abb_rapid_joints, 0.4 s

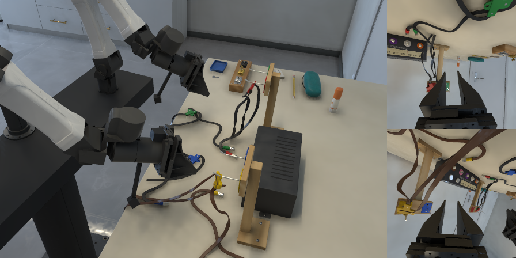R joints 34 24 120 -36 83 -15, 503 8 144, 72 62 -30, -69 70 -21, 27. L joints 0 -15 155 -20 113 23, 401 348 133, 80 38 -46, -50 85 -16, 27. Camera 751 -552 761, -31 71 -63, 91 41 2
T_ROB_R: MoveAbsJ [33.9,23.9,120.0,-36.3,83.5,-14.7], vmax, fine, tool0;
T_ROB_R: g_MoveTo 26.8;
T_ROB_L: MoveAbsJ [0.4,-15.3,155.1,-20.1,113.0,23.2], vmax, fine, tool0;
T_ROB_L: g_MoveTo 26.8;

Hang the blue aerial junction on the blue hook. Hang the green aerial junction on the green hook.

T_ROB_R: MoveAbsJ [38.2,30.6,105.4,-15.0,77.6,-19.5], vmax, fine, tool0;
T_ROB_L: MoveAbsJ [-3.8,-14.5,153.4,-4.5,111.0,26.5], vmax, fine, tool0;
T_ROB_L: g_MoveTo 23.9;
